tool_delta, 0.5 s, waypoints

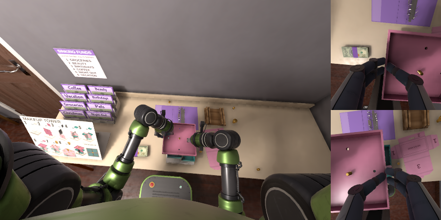R 158 722 230, 2 97 26, 100 0 -7, 0, tips 0 -8 145, 12 7 146, -12 7 146. L -8 723 268, 0 100 3, 100 1 -7, 0, tips 0 7 144, 12 -8 146, -12 -8 146. Base. Camera 971, 0 87 50, 100 0 0

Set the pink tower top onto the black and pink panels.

R497522510500500500501t500524486i500481490m500480489 L499524510500500501500t500478488i500518490m500520490 B500500500
